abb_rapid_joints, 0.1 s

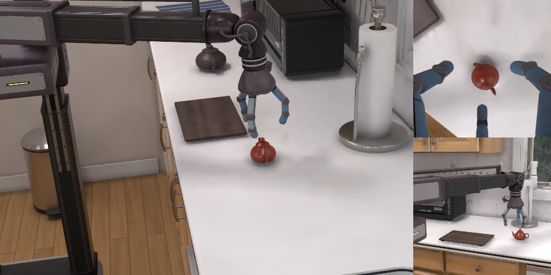R joints -66 177 167 2 -86 35, 372 733 91, 0 7 -100, 86 50 3, 91, tips 0 -54 147, 46 27 147, -47 27 146. Torso joints 771. Camera 1901 429 819, -89 10 -44, 14 99 -6
MoveAbsJ [-65.7,177.3,166.8,1.8,-86.3,35.5], vmax, fine, tool0;
g_MoveTo 91.5;
Set_thumb [0.0,-54.0,146.8];
Set_index [46.2,26.8,146.9];
Set_middle [-46.5,27.0,146.4];
Set_torso [770.9];

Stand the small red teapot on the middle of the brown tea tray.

MoveAbsJ [-64.4,188.7,178.3,0.0,-89.8,34.4], vmax, fine, tool0;
g_MoveTo 91.8;
Set_thumb [0.0,-54.2,146.8];
Set_index [46.0,26.4,146.9];
Set_middle [-46.7,27.4,146.3];
